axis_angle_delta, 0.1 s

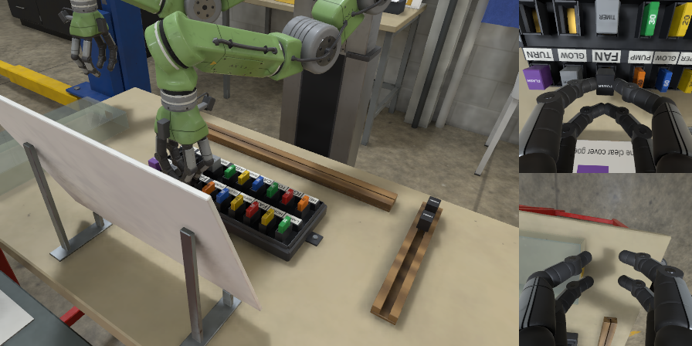R 414 -451 116, 0 0 -100, -99 -17 0, 32, tips 18 -24 146, 18 24 146, -18 24 146, -18 -24 146. L 607 22 78, 2 -2 -100, 1 100 -2, 14, tips 19 14 145, 18 -16 146, -18 -5 145, -18 3 145. Base. Camera 1042 455 530, -69 -42 -59, -54 84 4

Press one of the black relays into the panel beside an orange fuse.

right position: 0.1 0.0 0.0; rotation: -0.73 0.68 0.08 0.1; gripper: 3.3; thumb: 0.0 0.0 0.0; index: 0.0 0.0 0.0; middle: 0.0 0.0 0.0; ring: 0.0 0.0 0.0
left position: -0.1 0.0 -0.5; rotation: 0.93 0.30 -0.21 0.1; gripper: 0.0; thumb: 0.0 -3.8 -2.7; index: 0.0 5.3 -4.5; middle: 0.0 4.8 -4.8; ring: 0.0 -4.8 -5.0
base: 0.0 0.0 0.0
